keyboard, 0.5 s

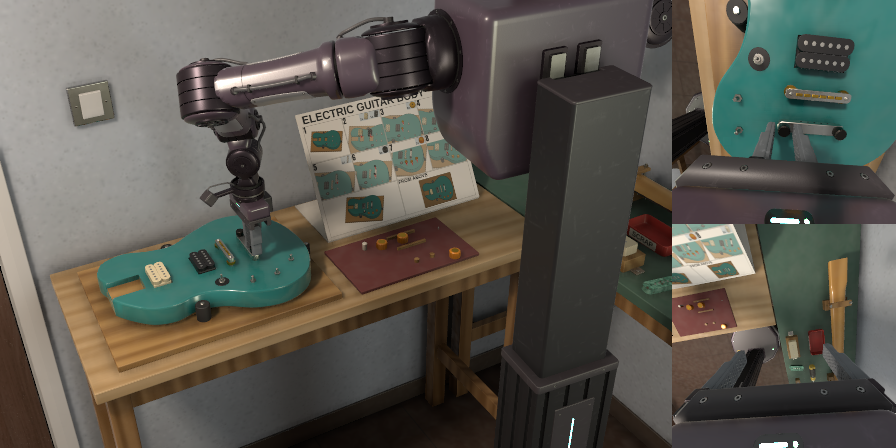R 488 636 1672, 0 100 0, 93 0 37, 110. L -206 946 1459, 0 100 0, -46 0 89, 25. Base. Camera 1045, -2 52 85, 100 3 0

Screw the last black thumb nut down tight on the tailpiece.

L> d1 r1 q57
